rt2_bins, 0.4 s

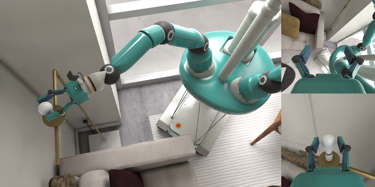R 770 -430 1396, 92 -38 5, -38 -93 0, 56. L 366 289 1335, 36 -72 -59, -67 -64 38, 96. Camera 800 -40 2063, -33 -23 -91, -56 83 -1

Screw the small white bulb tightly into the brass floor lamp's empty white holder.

0 128 127 129 128 128 188 106 128 128 128 128 128 128 0
